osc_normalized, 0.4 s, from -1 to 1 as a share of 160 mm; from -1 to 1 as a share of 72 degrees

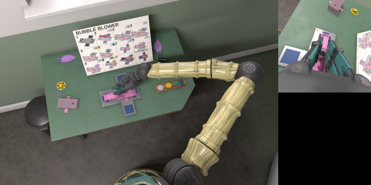R 624 -283 838, 27 62 -74, 92 -39 1, 19. Base. Camera 155 -78 2141, 28 -21 -94, -61 -79 0

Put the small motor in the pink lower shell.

[0.000, 0.001, -0.059, -0.005, 0.004, 0.000, 0.84, 0.000, 0.000, 0.000]
